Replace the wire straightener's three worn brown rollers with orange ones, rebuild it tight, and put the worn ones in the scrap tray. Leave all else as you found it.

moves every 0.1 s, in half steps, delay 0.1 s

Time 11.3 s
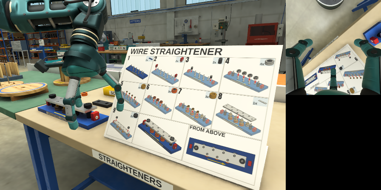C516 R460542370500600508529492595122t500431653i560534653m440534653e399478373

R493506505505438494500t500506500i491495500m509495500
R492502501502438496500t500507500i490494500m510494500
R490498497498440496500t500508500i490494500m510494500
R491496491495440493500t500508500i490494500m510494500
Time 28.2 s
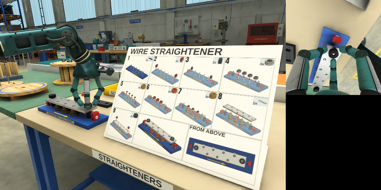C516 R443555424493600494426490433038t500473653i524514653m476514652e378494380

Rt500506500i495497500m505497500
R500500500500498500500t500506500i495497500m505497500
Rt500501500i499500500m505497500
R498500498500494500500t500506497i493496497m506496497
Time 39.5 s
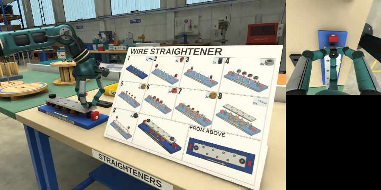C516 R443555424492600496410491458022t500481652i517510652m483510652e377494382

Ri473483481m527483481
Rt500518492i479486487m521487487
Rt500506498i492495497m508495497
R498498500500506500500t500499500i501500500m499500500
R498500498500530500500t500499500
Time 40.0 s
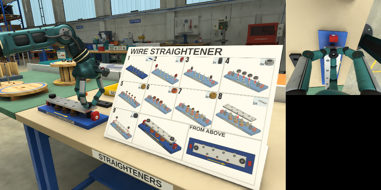C516 R443555424492600496410491457023t500481652i517510652m482510652e377494381

R498500498500560500500t500499499i501501499m499501499
R498500498500588500500t500499499i502501499m499501499
R500500500500608500500t500495499i505503500m496502500
R500502500500618500500t500495499m495503500
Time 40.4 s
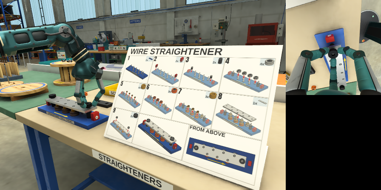C516 R442554424491600499401491493029t500477653i519511652m480512652e377493383

R500500500498620500500t500496500m497502500
R500500500498620500500
R500498502500620500500
R500500500500620500500
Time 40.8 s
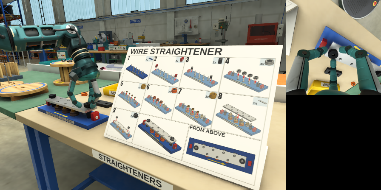C516 R442555424493600506428491569038t500473652i523514652m476514652e383488391

R500500500500618500500
R500498500498618500500
R500498500500620502500
R500498500500618502500
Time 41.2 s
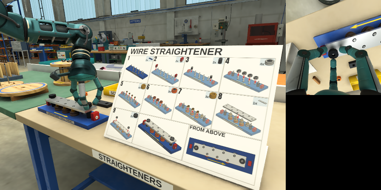C516 R442555424501600509503491600038t500472652i524514652m476514652e393478397

R500498498500618502500
R500498500500620500500
R500500500500620500500
R498500500500618500500
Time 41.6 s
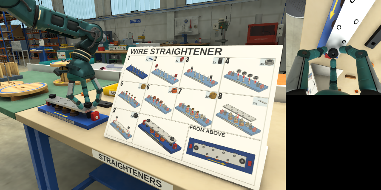C516 R443554424507600506576491564038t500472652i524514652m476514652e403466399

R500498500502620500500
R498502498502620500500
R500500500502618500500
R500502500502618500500
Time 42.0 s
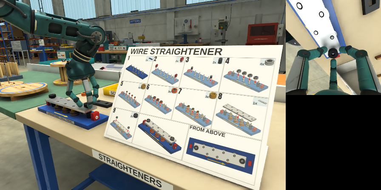C516 R442554424509600498599491486038t500472652i524514652m476514652e401474391

R500502500502618500500
R500502498500620500500
R500500500500618500500
R500500500500618500500
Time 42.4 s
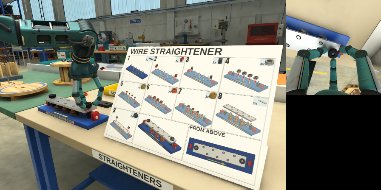C516 R443555424505600492555491417038t500472652i524514652m476514652e392485383

R500500500500618498500
R500500500500620498500
R500500500500616498500
R500500500500602498500
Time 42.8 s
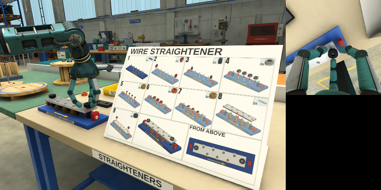C516 R443554424498600491475491404038t500472652i524514652m476514652e382492380

R500500502500580498500
R500500502500548500500
hold
hold
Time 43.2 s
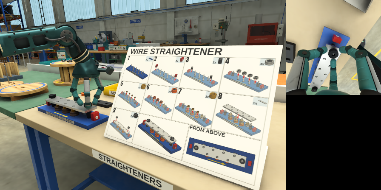C516 R443554424494600494427491432038t500472652i524514652m476514652e378494380

hold
hold
Rt500502500i498499500m502499500
R498502498500498500500t500504500i496498500m504498500
hold
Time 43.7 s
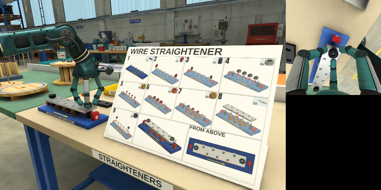C516 R443554424493600494426491433036t500474652i523513652m477513652e378494380

Rt500504500i496498500m504498500
Rt500504500i496498500m504498500
R500500500500494500500t500504500i496498500m504498500
R500500500500470500500t500499500i496498500m501499500
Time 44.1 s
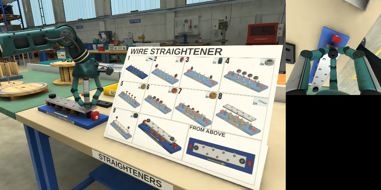C516 R443555424494600494427491432027t500478652i519511653m481511652e378494380

R500500500500440500500t500504498i494497497m506497497
R500500500500410500500t500514494i483490491m516491491
R500498502500392500500t500522490i476486484m524486485
R500498502500382500500t500524487i473484481m527484482
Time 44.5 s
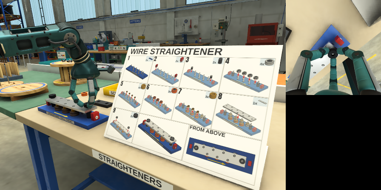C516 R442555424497600491465491407024t500478652i517510652m483510651e380493379

R498498500502380500500t500523488m526485483
R498498500502380502500
R498498500500382502500
R498498500500382500500
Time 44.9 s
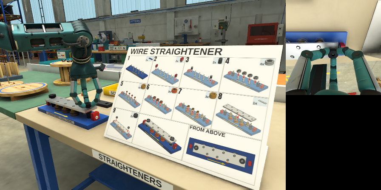C516 R443555424504600492546491412023t500480652i516509652m483510651e389488382

R498498498500380500500
R498496498500380500500
R498496498498380500500
R500498498498382500500
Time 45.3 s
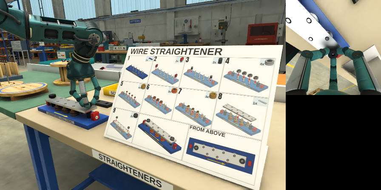C516 R443555424509600499597491476023t500480652i516510652m483510651e398478388

R500498498498382500500
R500496498498382500500
R500496498498380500500
R500498498500380500500
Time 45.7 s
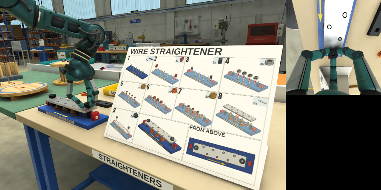C516 R442555424508600505583491555023t500480652i517510652m483510651e404467397

R500498498500380500500
R500498498498382500500
R502498498498382498500
R502498498500382498500
